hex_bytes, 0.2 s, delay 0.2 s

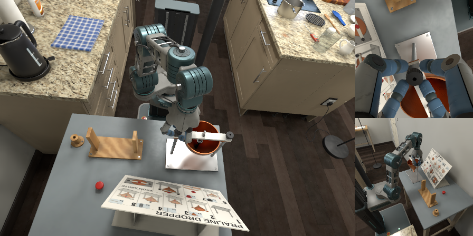R 89 596 306, 0 100 0, 92 -1 40, 33, tips 0 -26 157, 26 0 158, 0 26 157, -26 0 158. Base. Camera 846, 12 85 51, 99 -14 0

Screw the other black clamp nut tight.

8008008007F880123FD7280082C8007C48008018007CF801836800802800800800
